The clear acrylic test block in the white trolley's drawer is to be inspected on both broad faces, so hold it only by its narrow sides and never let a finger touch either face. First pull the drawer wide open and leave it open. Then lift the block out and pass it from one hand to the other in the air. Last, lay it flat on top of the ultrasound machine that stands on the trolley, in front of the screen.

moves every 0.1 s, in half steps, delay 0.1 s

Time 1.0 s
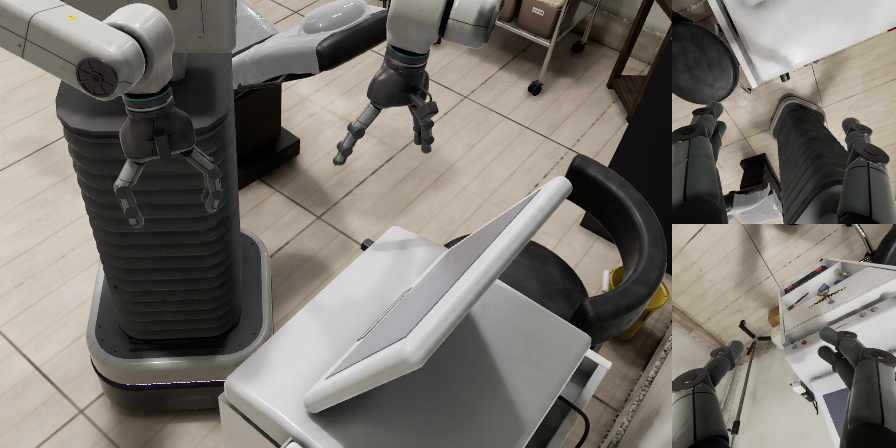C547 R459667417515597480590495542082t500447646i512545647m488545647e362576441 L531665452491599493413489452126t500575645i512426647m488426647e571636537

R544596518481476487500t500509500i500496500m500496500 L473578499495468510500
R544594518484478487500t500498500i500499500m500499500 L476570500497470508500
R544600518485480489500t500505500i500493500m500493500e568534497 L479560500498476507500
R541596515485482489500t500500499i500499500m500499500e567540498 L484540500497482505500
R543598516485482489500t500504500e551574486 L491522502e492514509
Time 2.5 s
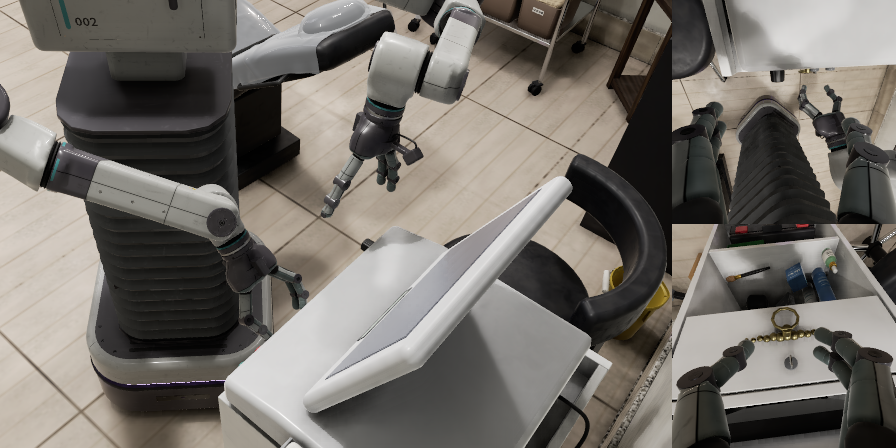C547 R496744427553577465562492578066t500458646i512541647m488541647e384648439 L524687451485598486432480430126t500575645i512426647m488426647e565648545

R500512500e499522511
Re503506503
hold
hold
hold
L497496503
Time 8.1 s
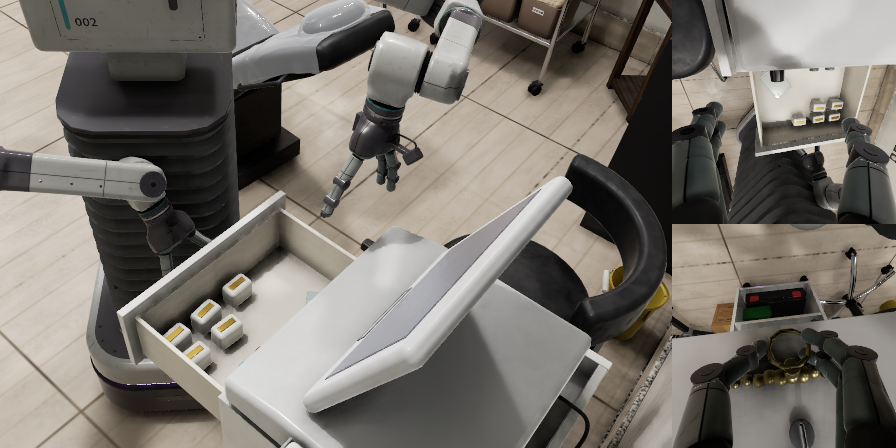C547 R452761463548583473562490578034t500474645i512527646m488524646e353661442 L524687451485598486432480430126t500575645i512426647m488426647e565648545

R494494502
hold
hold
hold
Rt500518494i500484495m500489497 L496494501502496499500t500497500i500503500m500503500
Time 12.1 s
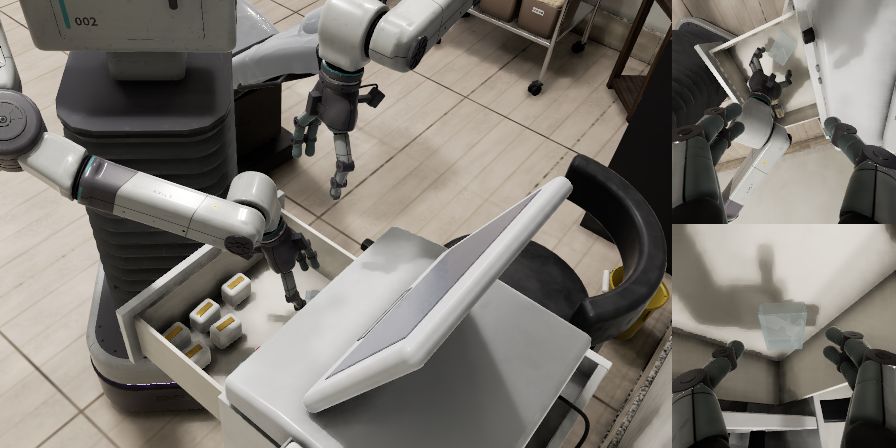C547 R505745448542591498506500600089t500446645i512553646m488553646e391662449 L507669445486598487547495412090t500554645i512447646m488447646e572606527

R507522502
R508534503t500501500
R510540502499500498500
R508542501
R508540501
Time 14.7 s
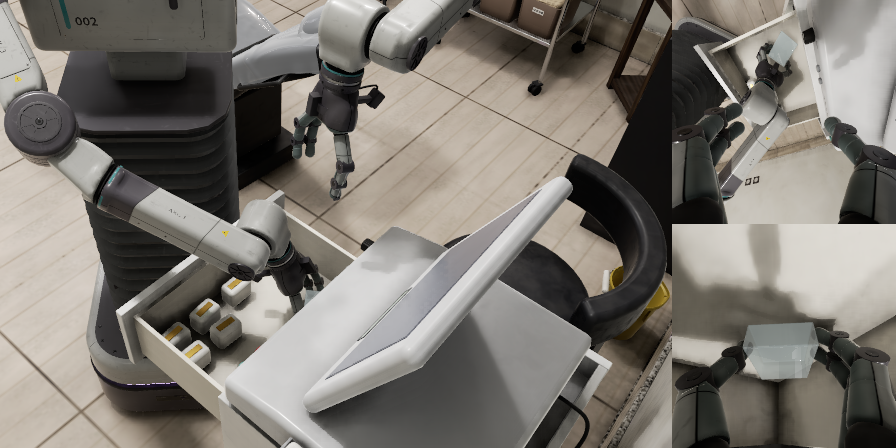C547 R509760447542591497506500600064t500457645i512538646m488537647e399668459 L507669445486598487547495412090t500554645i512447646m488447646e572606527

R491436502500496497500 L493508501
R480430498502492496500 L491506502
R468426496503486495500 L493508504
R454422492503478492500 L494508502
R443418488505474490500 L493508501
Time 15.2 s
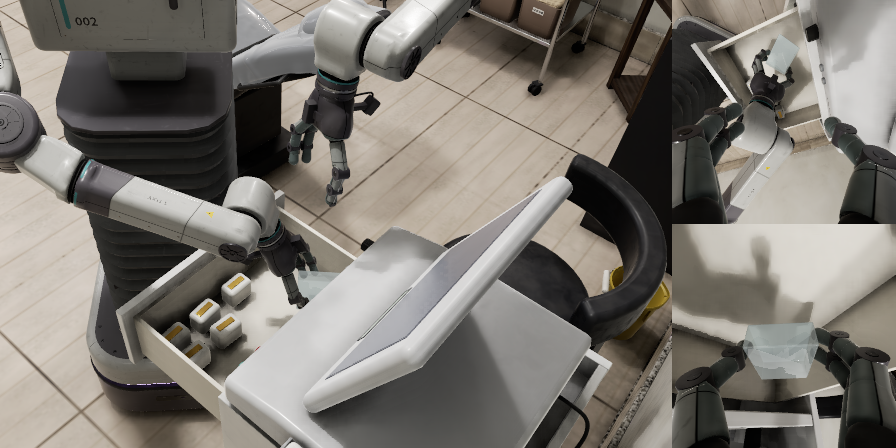C547 R504743447545589502498499600064t500457645i512538646m488537647e390663450 L506673445486598487547495412090t500554645i512447646m488447646e572604525

R441414487505472490500 L493508501
R447408484502470490500 L494510502
R456402482501472492500e446466470 L494510502
R469404482499474493500 L494508502
R479396476495476494500 L494508502
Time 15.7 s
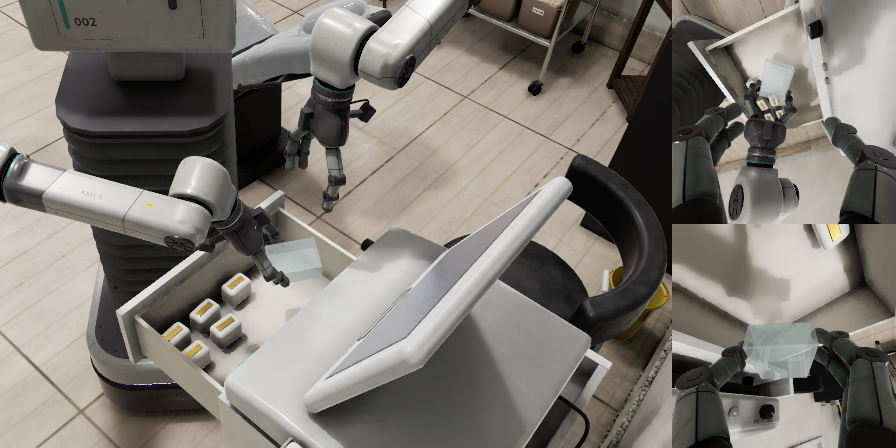C547 R491720443549586515473499596064t500457645i512538646m488537647e370657440 L505676445486598487547495412090t500554645i512447646m488447646e571602524

R486400475493478498500 L494508502
R491406477493480498500
R490420479495484497500
R491436484496488498500
R494454490497492500500
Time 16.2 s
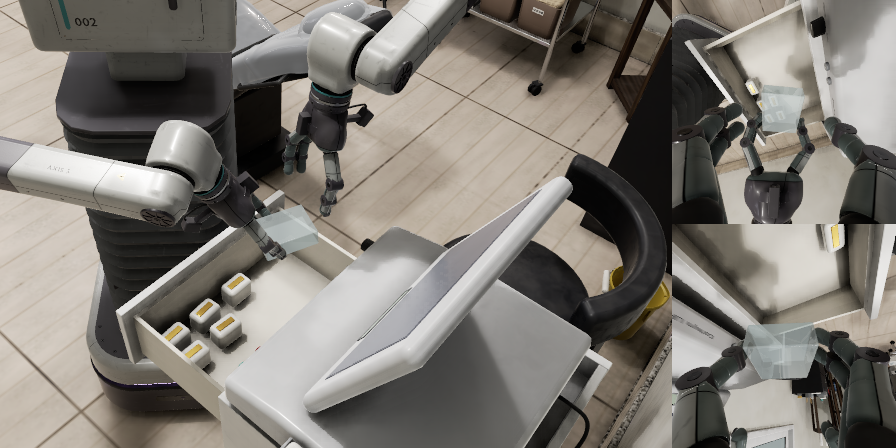C547 R488696436549585519456505590064t500457645i512538646m488537647e366646435 L504677445486598487547495412090t500554645i512447646m488447646e571600523

R497476497499496498500
R497488500499498498500
hold
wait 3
R498498504
hold
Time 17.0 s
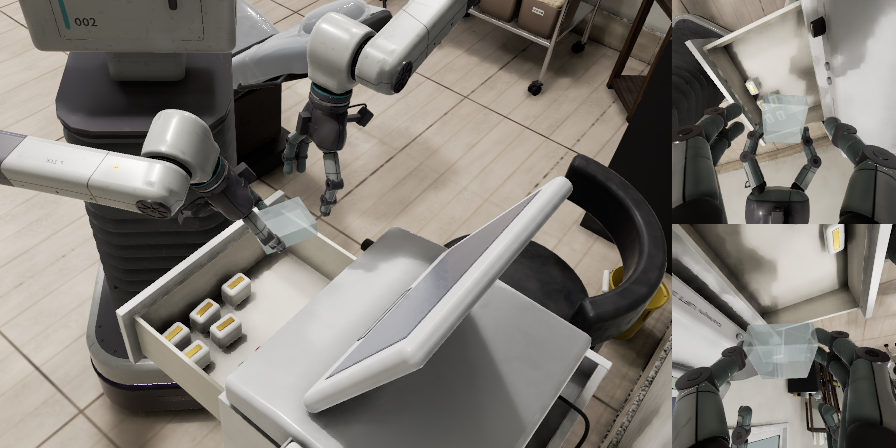C547 R488693435548585519453506588064t500457645i512538646m488537647e366643434 L504677445486598487547495412090t500554645i512447646m488447646e571601523

hold
hold
L493508501497500500500t500496500i500503500m500503500
L487518498496502501500t500492501i500505501m500505501
L482528494497502503500t500497500i500502500m500502500
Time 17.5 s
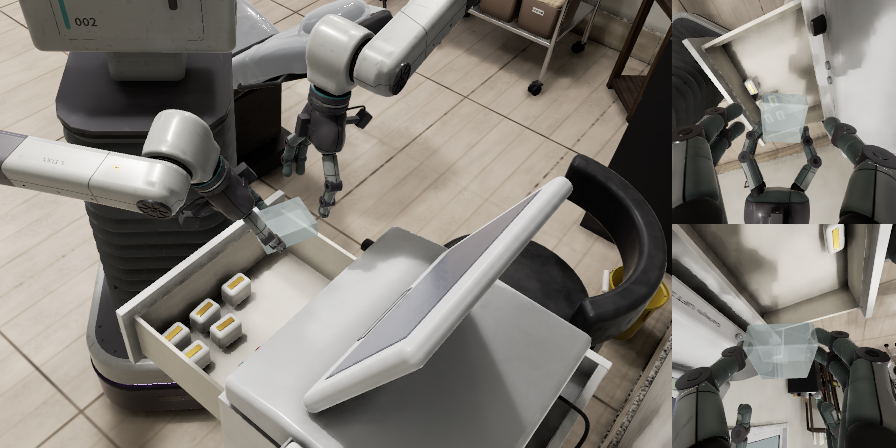C547 R488693436548585519453506588064t500457645i512538646m488537647e366644434 L503679445486598486547494412087t500552645i512448646m488448646e571600522

L482536491497500503500t500501500
L482540491497500503500t500503500i500499500m500499500
L485536492i500499500m500499500
L489530493
L492522497
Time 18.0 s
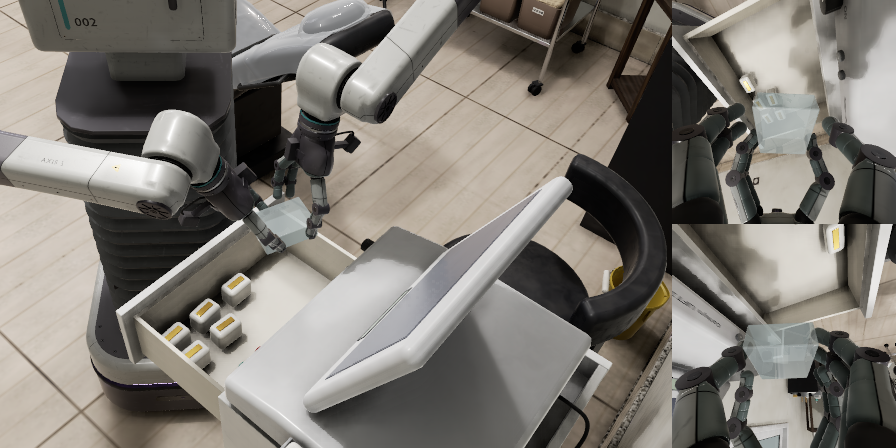C547 R488693436548585520453506588064t500457645i512538646m488537647e366644434 L499689442484598484546493412085t500552645i512450647m488450647e569595514

L494510500
hold
hold
Lt500496500i500503500m500503500
Lt500491500i500508500m500508500
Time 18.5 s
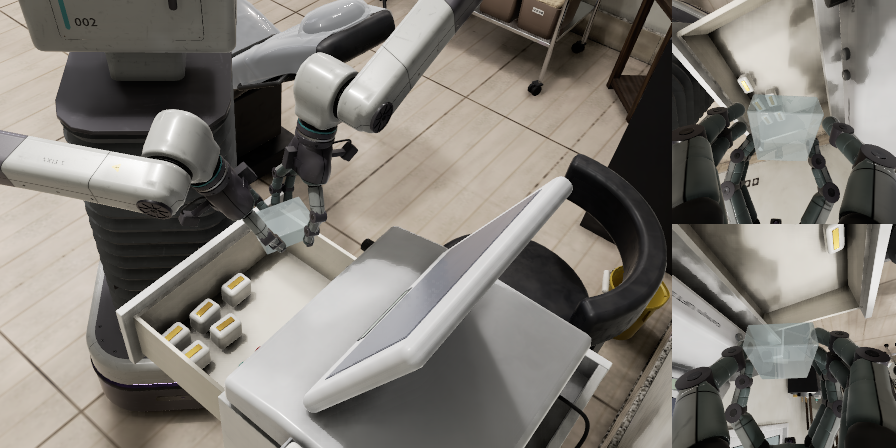C547 R488693436548585519453506588064t500457645i512538646m488537647e366643434 L499692441484597484546493412085t500552645i512450647m488450647e568593510

Lt500488500i500512500m500512500
Li500512500m500512500
Lt500499500i500505500m500505500
Lt500499500
Lt500488499i500510499m500510499
Lt500477496i500517497m500517497
Li500517497m500517497
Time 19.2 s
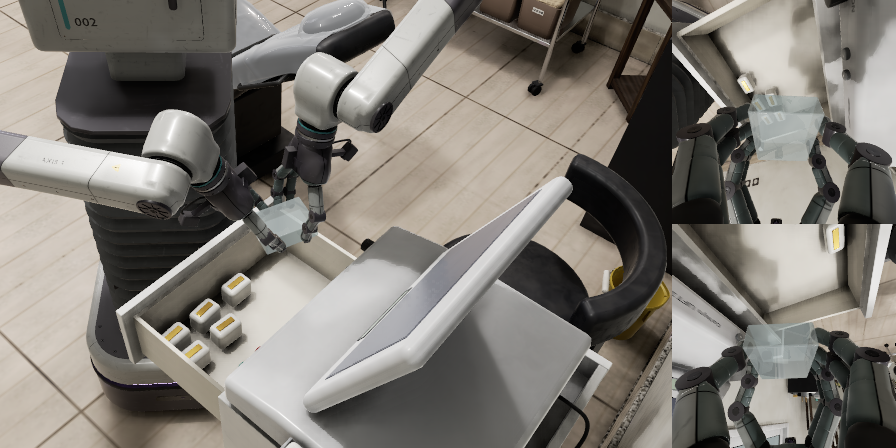C547 R488693436548585520453506588064t500457645i512538646m488537647e366644434 L499692441484597484546493412066t500543646i512460647m488460647e568594510

Lt500473494i500522496m500522496
Li500523496
Lm500522496
hold
Rt500520497i500484498m500483497
Rt500507500i500494500m500494500
Rt500499500i500501500m500501500
Rt500499500i500501500m500501500
Rt500499500i500502500m500502500
Rt500498500i500502500m500502500 L497496503
Rt500495500i500507500m500507500
Rt500494500i500508500m500508500
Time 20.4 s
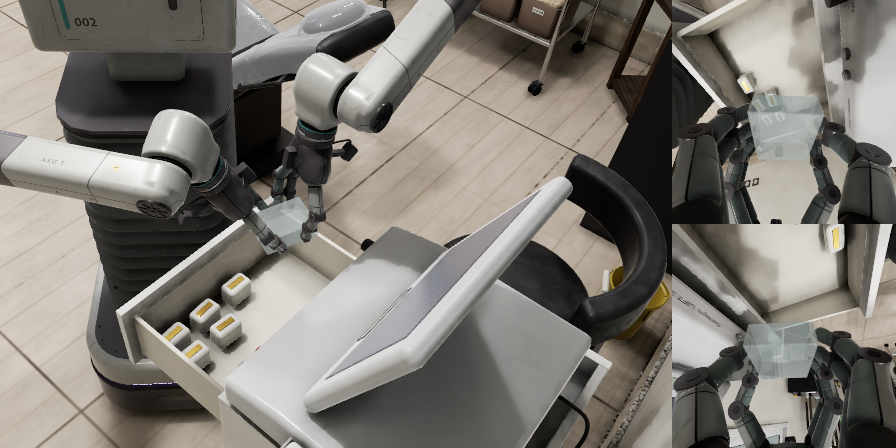C547 R488693436548585520453506588070t500454646i512540647m488540647e366644434 L499692441484597484546493412064t500542645i512461646m488461647e568593510

Rt500497500i500506500
Rt500501500m500503499
Rt500499500i500503500m500503499
R490488498t500494500i500508500m500508500
R478476493t500491500i500510500m500510500
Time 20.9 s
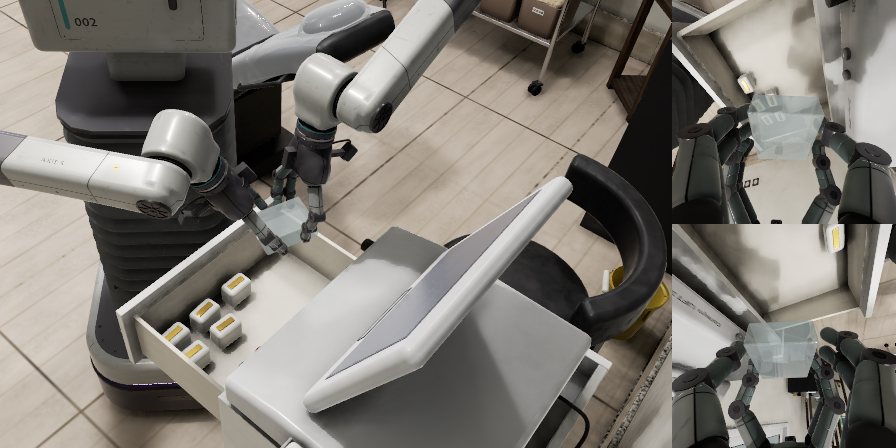C547 R488693436548585520453506588081t500450646i512548647m488548647e366644434 L499692441484597484546493412064t500542645i512461646m488461647e567593510

R461464486
R446462477 L500496503
R427470467 L512492508
R417486461 L526488506497496500500
R411500457 L532476478492488497500
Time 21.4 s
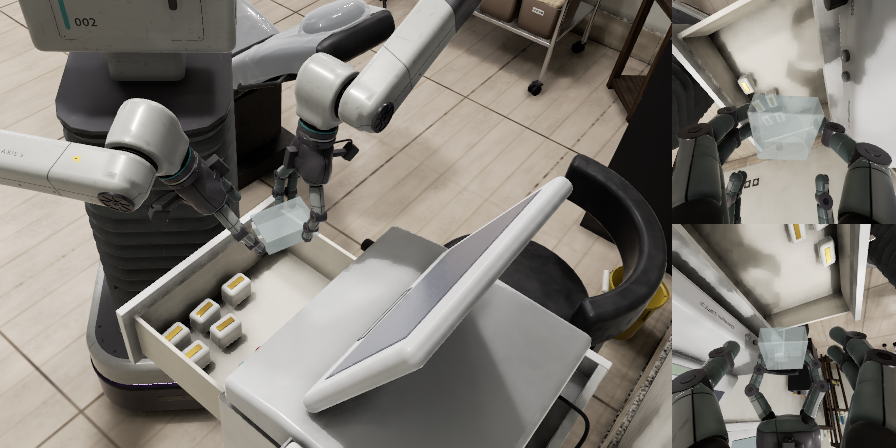C547 R476685430548585519453507588099t500441646i512557647m488557647e355641433 L500692442484597484546493412064t500542645i512461646m488461647e568595512

R412504459 L531464444488478495500
R417504461 L535462420486470496500
R429504466 L539470414485466497500
R445502473 L548484414486466499500
R463500484 L550494426488470502500e488490468
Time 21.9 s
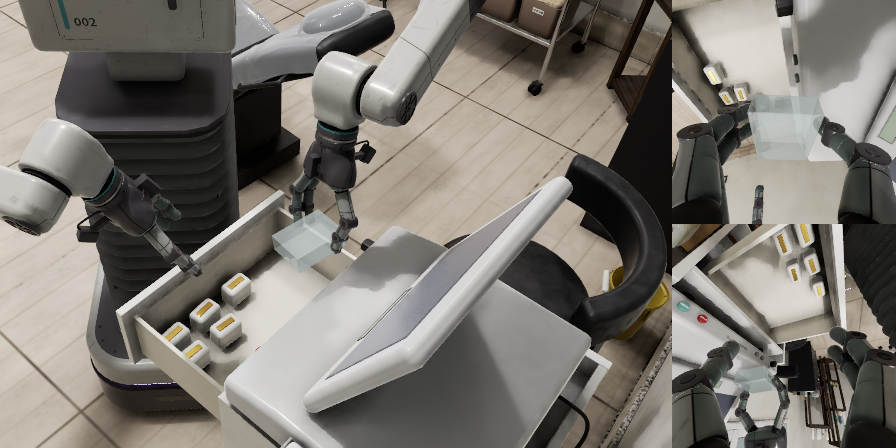C547 R455687419549585519453507588100t500441646i512558647m488558647e337641436 L510685426492596472563483424064t500542645i512461646m488461647e567591512

R482498494 L543500445493476504500e492502472
L528498465496484501500e493502477
L513496484497492500500e495498485
hold
L497496503
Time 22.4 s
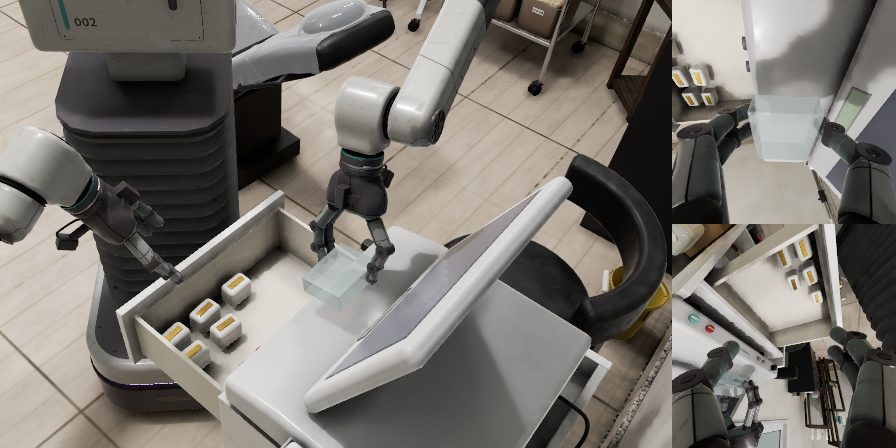C547 R450687417548585520453506588100t500441646i512558647m488558647e333641437 L520685412497594466577480439064t500542645i512461646m488461647e565590506

hold
hold
hold
L501512502498500501500
L504528499
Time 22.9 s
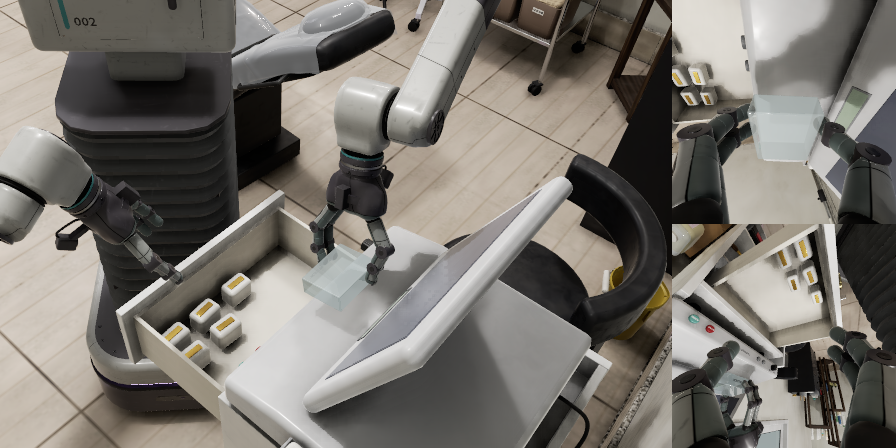C547 R450687417548585520453506588100t500441646i512558647m488558647e333641437 L520686412497594465577480439064t500542645i512461646m488461647e565590506

L506534498
L505530496
L502524499
L500516500
L501506502
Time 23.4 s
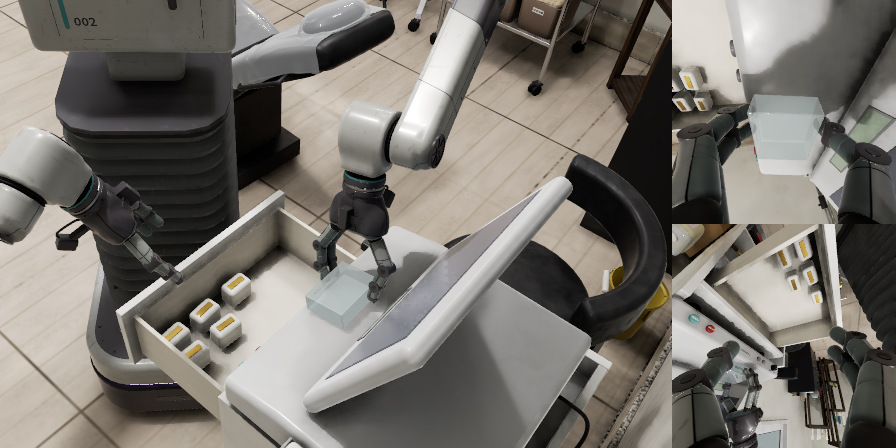C547 R450687417548585520453506588100t500441646i512558647m488558647e333641437 L521695411496594465577480439064t500542645i512461646m488461647e565592502

hold
L498498501498498501500
hold
L497498503500500500500
Lt500480497i500517498m500517498
Lt500493500i500506500m500506500
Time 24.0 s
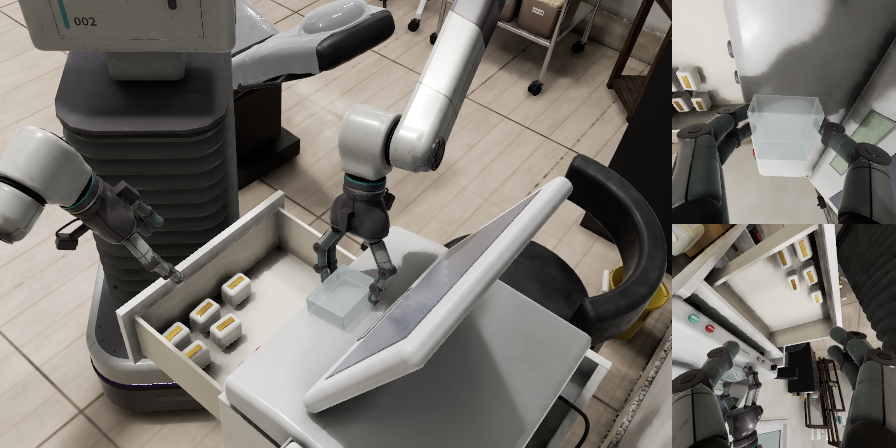C547 R450687417548585520453506588100t500441646i512558647m488558647e333641437 L521695411496593464577480440064t500542645i512461646m488461647e565592502

Lt500501500i500499500m500499500
Lt500501500i500499500m500499500
Lt500501500i500498500m500498500
Lt500501500i500498500m500498500
Lt500505500i500494500m500494500
Lt500507500i500494500m500494500
Lt500504500
Lt500501500
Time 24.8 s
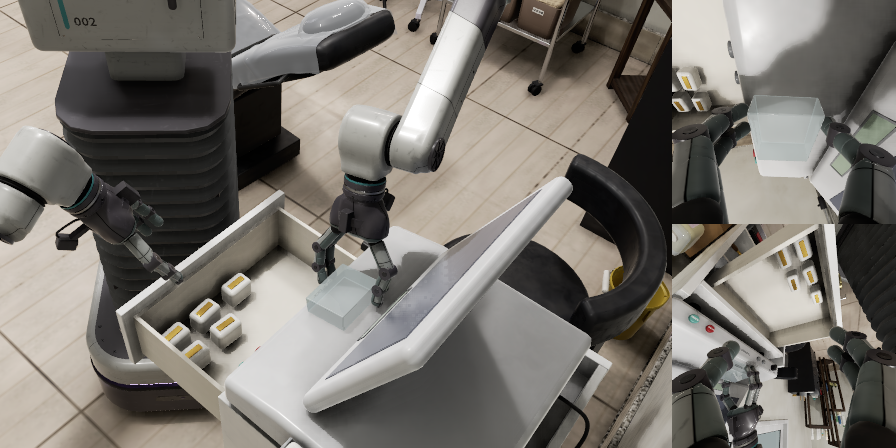C547 R450687417548585520453506588100t500441646i512558647m488558647e333641437 L521696411496593464577480439079t500550646i512454647m488454647e565592502

L500494503t500501500i500497500m500497500
L497482505t500507500i500492500m500492500
L495468510
L493450516t500505500
L488434526
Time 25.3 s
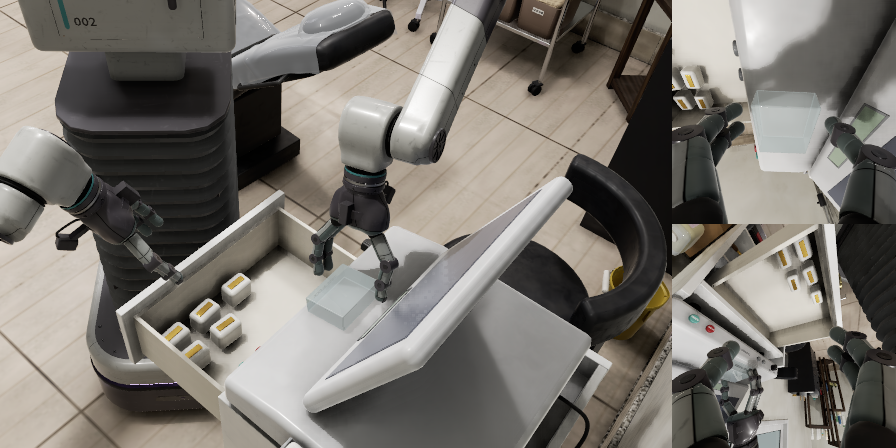C547 R450687417548585520453506588100t500441646i512558647m488558647e333641437 L521691412496593464577480440093t500556646i512446647m488446647e565592504

L477422538
L469420547
L469428547e508508540
L471436543e507510533
L479452531e503506519
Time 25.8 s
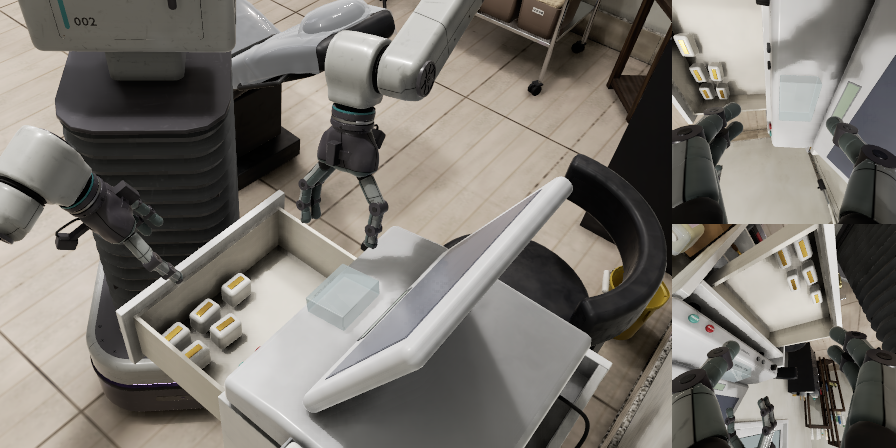C547 R450687417548585520453506588100t500441646i512558647m488558647e333641437 L515673422496593464577480439095t500557646i512445647m488445647e568592517

L484466521
L490484513
L497492505
hold
hold
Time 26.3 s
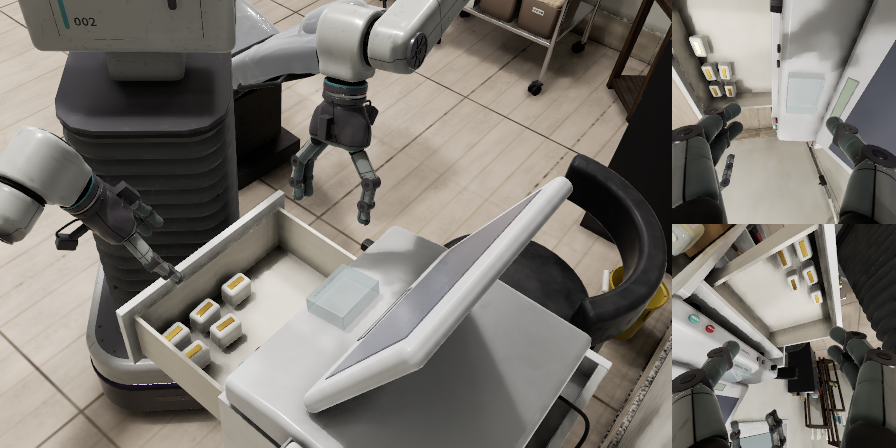C547 R450687417548585520453506588100t500441646i512558647m488558647e333641437 L512667426496593464577480439095t500557646i512445647m488445647e569594521

hold
hold
hold
hold
hold
